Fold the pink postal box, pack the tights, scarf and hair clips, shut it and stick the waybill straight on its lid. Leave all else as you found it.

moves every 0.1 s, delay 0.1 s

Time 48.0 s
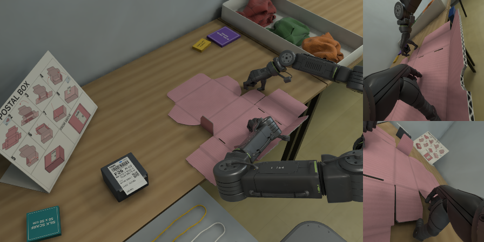C548 R580766537479598499403479492025t511513591i513566591m505537562r492534556l483533550e669717496 L575766473495600506492505400068t513518599i513411604m505464562r492467556l482467550e537704385

R494473486499499508500e513501503 L499502502491500491500
R490471482499498509500e511500503
R486474478499497508500t505501500 L499503500497500498500t499496502
R483478474499496507500 Lt499496503
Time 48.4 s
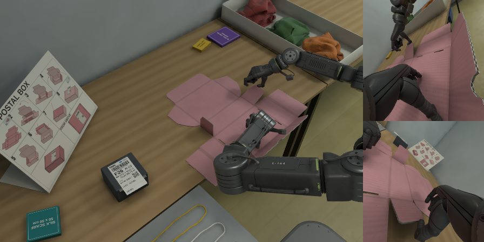C548 R577757532470595498405470490025t509513590i513566591m505537562r492534556l483533550e673717497 L575766473502600499492499400064t514515601i512412604m505464562r492467556l482467550e536702387

R480483472499496505500t507501500 Lt499496502
R477489469499495503500t508500500 Li502498500
R475494470499496502500t506500500
R475499471500496500500
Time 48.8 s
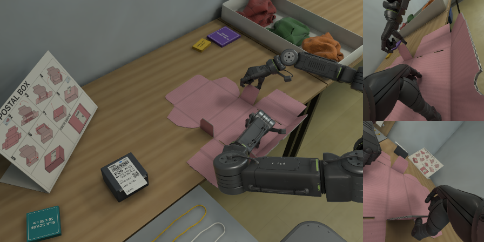C548 R570753523467594495407466486025t516513590i513566591m505537562r492534556l483533550e671718496 L575766473503600499492499400061t513512603i513412604m505464562r492467556l482467550e536702387

R475506473500497499500 Li501498499
R476513475501497496500 Lt499498501
R478519478501498493500t499500500 Li501497499
R480524481502499490500
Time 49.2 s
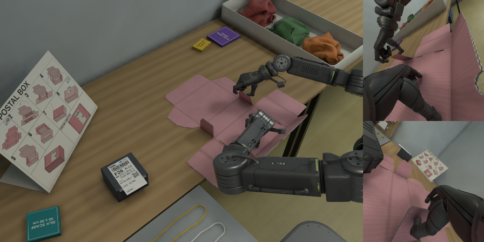C548 R562756515470595495406470483025t517513590i513566591m505537562r492534556l483533550e664719494 L575766473503600499492499400060t513511603i513413604m505464562r492467556l482467550e536702387

R484526486502500487500t498500501
R488526490503500486500 Lt499498500i501497499
R493519494502500489500t498500500 Li501497499
R498508498t497500500
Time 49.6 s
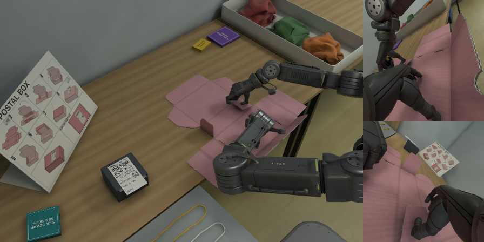C548 R558764511484599497403484482025t515513591i513566591m505537562r492534556l483533550e655717491 L575766473503600499492499400060t513510603i513411604m505464562r492467556l482467550e536702387

R508488506500501500500
R518469514500501505500t498500500
R527457519499501508500 Li500498499
R533452521499501508500e541492520
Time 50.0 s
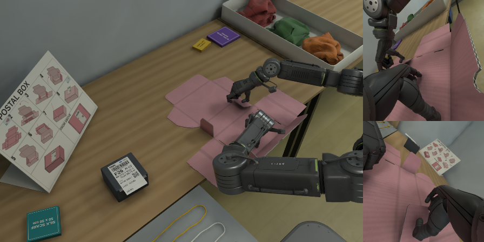C548 R562758514482598497403481483025t512513591i513566591m505537562r492534556l483533550e661716494 L575766473503600498492499400060t513510603i513410604m505464562r492467556l482467550e536702387

R536451522498502508500e543490519 Li500499500
R535454520498503507500t501500500
R526467514 Lt499498500
R515482507 Lt499497500
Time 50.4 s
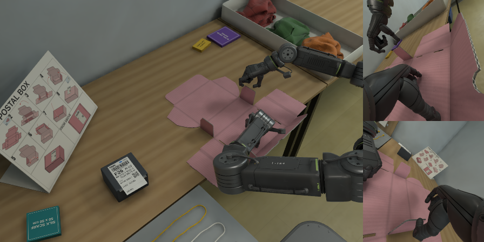C548 R572743520474596496405474486025t513513591i513566591m505537562r492534556l483533550e674713500 L575766473503600498492499400060t512509603i512410603m505464562r492467556l482467550e536702387

R507493503
Lt500497500i501500500
hold
hold
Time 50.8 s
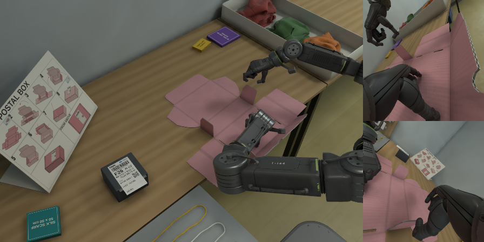C548 R574741521473596496405473486025t513513591i513566591m505537562r492534556l483533550e675713500 L575766473503600498492498400058t513508603i513409603m505464562r492467556l482467550e536702387

Li501501501
hold
R501500501 Li501502501
hold
hold
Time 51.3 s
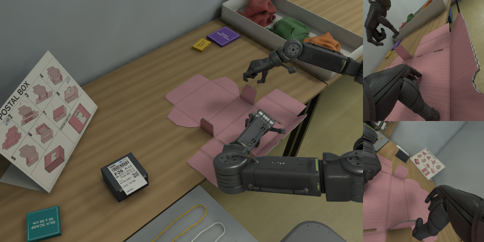C548 R574742521473596496405473486025t513513591i513566591m505537562r492534556l483533550e675713500 L575766473503600498492498400058t513507603i513410604m505464562r492467556l482467550e536702387

hold
Lt501499501i501502501
hold
hold
Lt501499500
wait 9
Lt501499500i500502501
hold
hold
R520499487500499501500 L496493498500501501500
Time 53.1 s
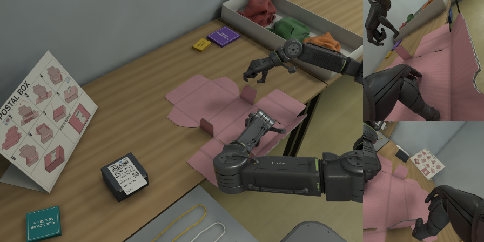C548 R574742522473596496405473486025t513513591i513566591m505537562r492534556l483533550e675713500 L575766473502600498492498400057t513507603i513411604m505464562r492467556l482467550e536702387

R540497475 L491484497502502502500i501503501e494487495
R556496465 L488482499502508503500t500501501
R562494460500498501500 L487486502501514502500t500503500i500499500
R564494459 L487494504500519501500t499503500
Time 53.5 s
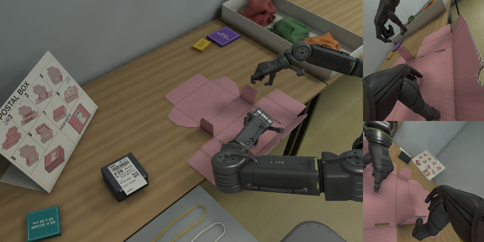C548 R585741515472596496405472486025t513513591i513566591m505537562r492534556l483533550e693714500 L572762473500600500487500401056t513508604i514414605m505464562r492467556l482467550e534697386

R563497458499497501500 L486498507500520500500
R560502456 L485499507500521500500
R557508453499497500500 L485499507501521500500
R554514450499497500500 L485501507501520500500
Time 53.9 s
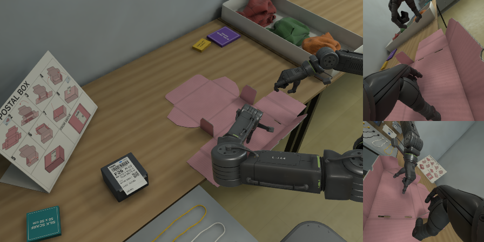C548 R605740502471596496406471484025t513513591i513566591m505537562r492534556l483533550e715710496 L567762475500600499465499406059t513510603i513412604m505464562r492467556l482467550e534692389

R548521450499496499500 L487505506501519500500
R536528458 L491513506501515500500
R523535471499497499500 L494520504501511500500
R506540488499498500500 L497518502500506500500
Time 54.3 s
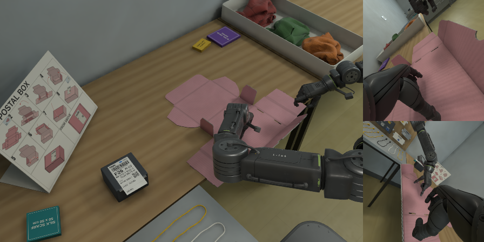C548 R620747487471596495406471481025t513513591i513566591m505537562r492534556l483533550e728705491 L563764477500600500447500415059t513510603i513412604m505464562r492467556l482467550e535695391

R494540502
R485527512 Li500498499
R480511517
R477495518e478509509 Li500498499
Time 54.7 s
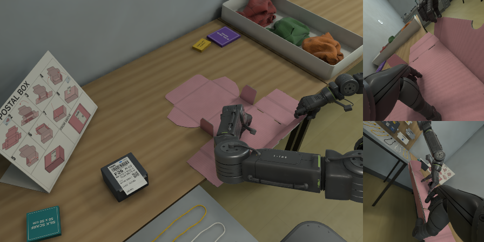C548 R618759488471596494407470480025t513513591i513566591m505537562r492534556l483533550e724712490 L563766478500600500444500417060t513511603i513412604m505464562r492467556l482467550e536696392

R476487516 Le500499501
R473483512 Li500497499
R471483508 Lt498498501
R469484502 Li500496499
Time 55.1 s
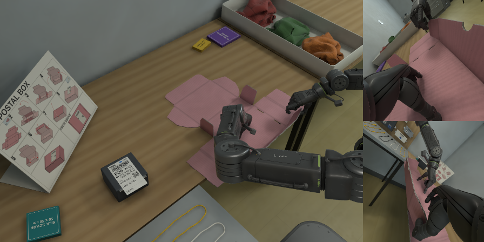C548 R610755493471596494407471480025t514513591i513566591m505537562r492534556l483533550e716714493 L563766478500600501444501417061t514512603i513412604m505464562r492467556l482467550e536695392

R468486495
R469489488 Lt498497501
R471492482 Lt497497501
R474495476 Li499497499
